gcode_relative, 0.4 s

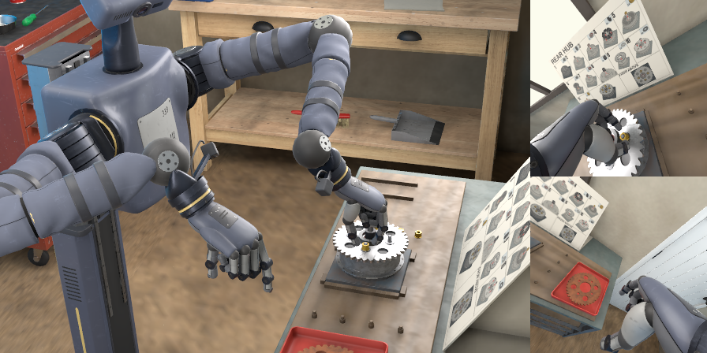R 459 -324 1102, 0 0 -100, 100 0 0, 56, tips 15 -1 125, 15 95 126, 6 44 74, -10 40 65, -22 39 59. L 550 39 974, 0 0 -100, -92 -40 0, 10, tips 17 -29 125, 15 -65 125, 7 -42 71, -10 -39 62, -21 -38 56. Base. Camera 939 -1207 1826, -38 79 -48, 91 42 -4

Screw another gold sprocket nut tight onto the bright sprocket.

T1 G91 G1 X0.0 Y0.0 Z0.0 A0.0 B0.0 C0.0 S56.2
T2 G91 G1 X0.3 Y-0.3 Z-0.3 A-0.2 B-0.1 C0.9 S9.9
T2 M100 (middle) 0.1 -0.7 1.4
T2 M100 (ring) 0.0 0.6 1.6
T2 M100 (little) -0.6 0.0 2.6
